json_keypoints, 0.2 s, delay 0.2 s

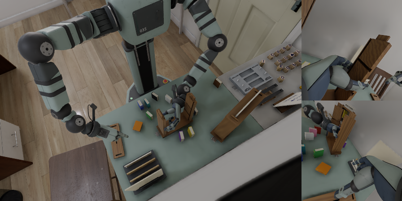R 438 -355 140, -17 25 -95, 82 57 1, 58, tips 13 -9 104, 13 88 104, 5 36 63, -8 34 56. L 498 -149 129, 1 -100 -8, -100 -1 -6, 52, tips 14 -8 106, 17 -73 106, 2 -72 108, -8 -36 47. Base. Camera 744 -269 891, -44 14 -89, 47 88 -9
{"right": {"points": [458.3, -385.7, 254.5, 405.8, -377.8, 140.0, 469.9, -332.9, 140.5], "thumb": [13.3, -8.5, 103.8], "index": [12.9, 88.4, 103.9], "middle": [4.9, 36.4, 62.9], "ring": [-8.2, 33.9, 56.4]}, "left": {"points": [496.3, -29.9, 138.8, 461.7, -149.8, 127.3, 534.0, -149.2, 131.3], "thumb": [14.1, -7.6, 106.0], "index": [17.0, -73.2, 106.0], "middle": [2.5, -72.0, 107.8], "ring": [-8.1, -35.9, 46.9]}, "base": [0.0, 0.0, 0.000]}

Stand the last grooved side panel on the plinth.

{"right": {"points": [458.4, -385.6, 254.4, 412.7, -373.1, 139.9, 463.3, -337.7, 140.2], "thumb": [12.9, 2.8, 104.4], "index": [12.9, 76.3, 105.4], "middle": [4.8, 36.3, 63.1], "ring": [-8.1, 33.9, 56.0]}, "left": {"points": [496.4, -30.0, 137.7, 460.4, -149.9, 126.3, 535.2, -149.4, 130.3], "thumb": [14.0, -6.7, 106.2], "index": [17.0, -74.2, 106.0], "middle": [2.5, -73.0, 107.9], "ring": [-8.1, -35.5, 47.2]}, "base": [-0.1, 0.0, 0.000]}
